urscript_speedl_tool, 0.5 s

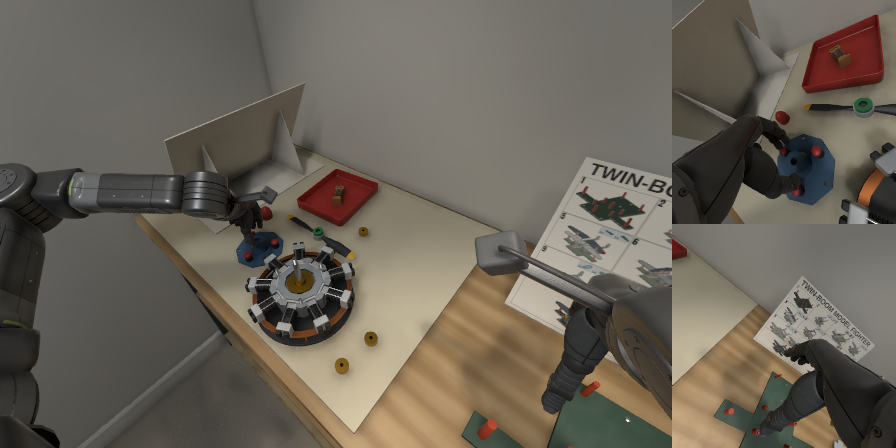R 216 324 137, 0 100 0, 67 0 74, 96, tips 15 -12 123, 21 106 124, 4 106 125, -13 107 122, -28 104 102. L -236 491 516, 0 100 0, 5 0 -100, 46, tips 15 -16 124, 24 -77 126, 7 -77 125, -10 -40 66, -21 -39 60. Base. Camera 1398, -5 68 73, 100 8 0

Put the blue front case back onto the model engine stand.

speedl(in_tool([0.000, 0.000, 0.000, 0.00, 0.00, 0.00]), a=5) # right
rq_move(0) # right
set_thumb([0.000, 0.000, 0.000]) # right
set_index([0.000, 0.000, 0.000]) # right
set_middle([0.000, 0.000, 0.000]) # right
set_ring([0.000, 0.000, 0.000]) # right
set_little([0.000, 0.000, 0.000]) # right
speedl(in_tool([0.003, 0.002, 0.035, 0.00, 0.00, 0.00]), a=5) # left
rq_move(133) # left
set_thumb([0.000, 0.000, 0.000]) # left
set_index([0.000, 0.000, 0.000]) # left
set_middle([0.000, 0.000, 0.000]) # left
set_ring([0.000, 0.000, 0.000]) # left
set_little([0.000, 0.000, 0.000]) # left
set_base([0.000, 0.000, 0.000])
